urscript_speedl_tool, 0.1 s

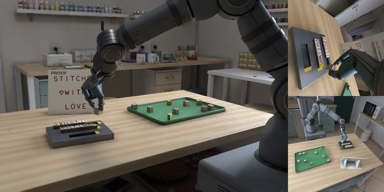R -137 220 810, 20 95 24, -80 1 60, 8, tips 12 24 104, 13 51 105, 5 38 53. Base. Camera 307, 0 22 97, 100 -1 0

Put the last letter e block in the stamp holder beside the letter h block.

speedl(in_tool([0.179, -0.025, -0.016, 0.28, 0.00, 0.87]), a=5)
rq_move(255)
set_thumb([0.000, 0.000, 0.000])
set_index([0.000, 0.000, 0.000])
set_middle([0.000, 0.000, 0.000])
set_base([0.000, 0.000, 0.00])
